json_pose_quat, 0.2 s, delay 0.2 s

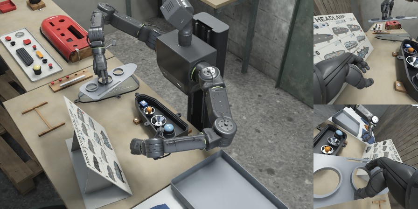R 430 -130 215, 1 0 -100, 43 91 1, 65, tips 13 4 105, 20 81 106, 5 81 105, -8 35 47, -18 35 43. L 483 261 117, -45 -31 -84, -57 82 0, 24, tips 13 -21 105, 20 -58 106, 5 -57 105, -8 -34 55, -18 -32 50. Base. Camera 1026 1180 1311, -42 -62 -67, -81 58 -3
{"right": {"position": [0.430, -0.130, 0.215], "rotation": [0.005, 0.218, 0.976, 0.001], "gripper": 0.065, "thumb": [0.013, 0.004, 0.105], "index": [0.020, 0.081, 0.106], "middle": [0.005, 0.081, 0.105], "ring": [-0.008, 0.035, 0.047], "little": [-0.018, 0.035, 0.043]}, "left": {"position": [0.483, 0.261, 0.117], "rotation": [0.271, 0.289, -0.914, 0.085], "gripper": 0.024, "thumb": [0.013, -0.021, 0.105], "index": [0.020, -0.058, 0.106], "middle": [0.005, -0.057, 0.105], "ring": [-0.008, -0.034, 0.055], "little": [-0.018, -0.032, 0.050]}, "base": [0.000, 0.000, 0.000]}

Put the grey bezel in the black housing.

{"right": {"position": [0.417, -0.114, 0.214], "rotation": [0.001, 0.167, 0.986, 0.003], "gripper": 0.051, "thumb": [0.015, 0.036, 0.099], "index": [0.019, 0.064, 0.106], "middle": [0.005, 0.065, 0.104], "ring": [-0.008, 0.034, 0.047]}, "left": {"little": [-0.017, -0.032, 0.050]}}
